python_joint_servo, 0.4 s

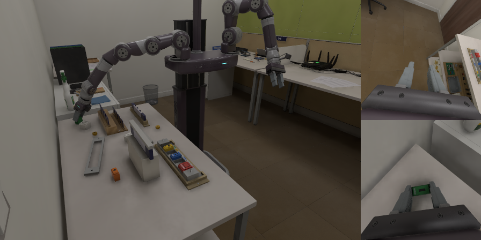R joints 102 98 -12 53 -43 17 -117, -113 -795 38, -29 -41 -86, -81 59 -1, 44. L joints 26 -7 77 92 110 36 44, 434 229 230, 64 -31 -71, -20 -95 24, 35. Torso joints 834. Base. Camera 1233 -781 606, -80 40 -45, 46 89 -2
right.servo_j([1.778, 1.710, -0.212, 0.921, -0.744, 0.303, -2.044])
right.gripper.move(0.044)
left.servo_j([0.447, -0.115, 1.347, 1.602, 1.922, 0.634, 0.764])
left.gripper.move(0.035)
torso.move(0.834)
base.move(0.000, 0.000, 0.000)

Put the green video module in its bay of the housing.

right.servo_j([1.778, 1.559, -0.195, 1.078, -0.798, 0.286, -1.988])
right.gripper.move(0.034)
left.servo_j([0.448, -0.114, 1.347, 1.602, 1.922, 0.635, 0.763])
